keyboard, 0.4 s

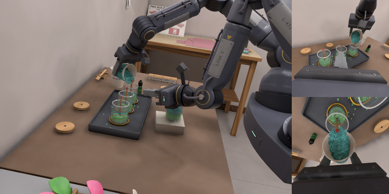R -59 340 1046, -32 88 36, -75 0 -66, 54. L 47 335 840, -76 27 60, 62 1 78, 0. Base. Camera 462, 5 39 92, 99 -12 0

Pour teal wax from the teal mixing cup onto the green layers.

R> r1 i1 j1 x3
